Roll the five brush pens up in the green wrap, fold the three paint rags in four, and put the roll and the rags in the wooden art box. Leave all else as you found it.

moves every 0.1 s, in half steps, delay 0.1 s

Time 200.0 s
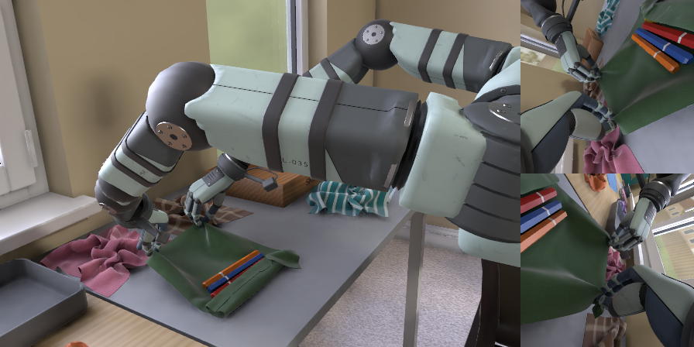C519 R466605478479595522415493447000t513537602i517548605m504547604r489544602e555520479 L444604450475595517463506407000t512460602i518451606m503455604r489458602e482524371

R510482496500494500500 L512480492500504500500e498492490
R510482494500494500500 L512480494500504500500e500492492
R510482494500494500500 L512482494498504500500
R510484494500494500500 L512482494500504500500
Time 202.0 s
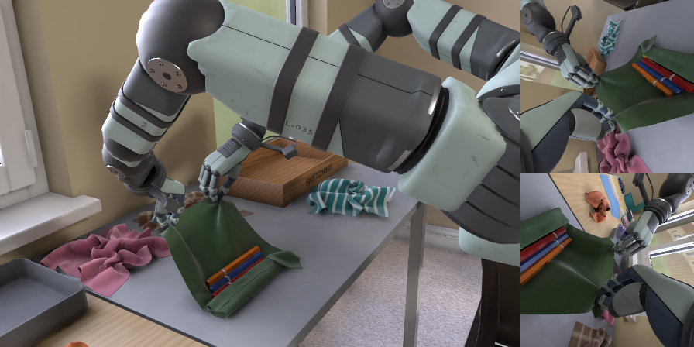C519 R475589472475595518426494433000t513537602i517548605m504547604r489543602e564506482 L454588443477595519454506411000t512460602i518451606m503455604r489458602e484507361

R510486496 L512484494
R510486494 L512486494
R512484492 L512484492
R512484492 L512482492
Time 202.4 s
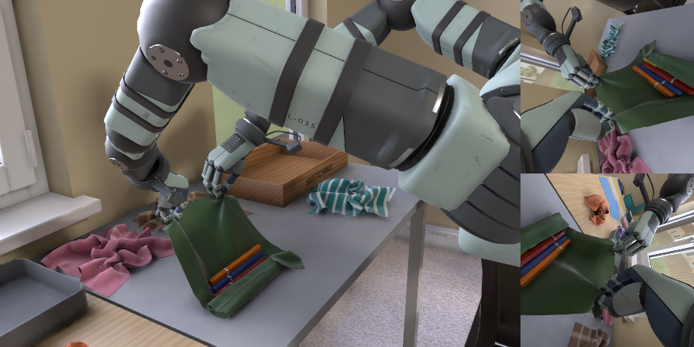C519 R477586471475595518426494433000t513537602i517548605m504547604r489543602e565503482 L456585442477595519453506412000t512460602i518451606m503455604r489458602e485504360

R514484492 L512482492
R514484492 L514484494
R512484494 L514484494
R512484494 L512484494
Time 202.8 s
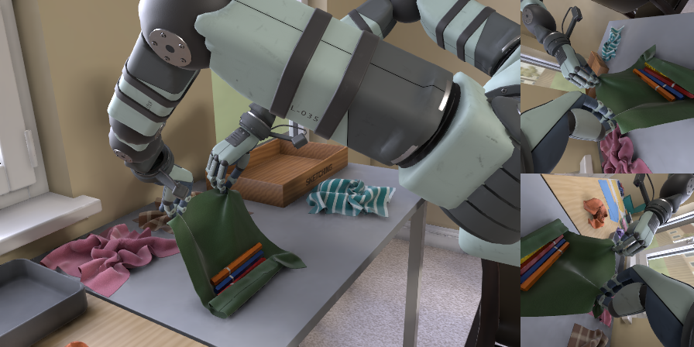C519 R480583469475595518426494433000t513537602i517548605m504547604r489543602e568499482 L459582441477595519453506412000t512460602i518451606m503455604r489458602e486501357

R512486494 L510484494
R510488494 L512486494
R510488494 L510488494
R508488494 L508490494
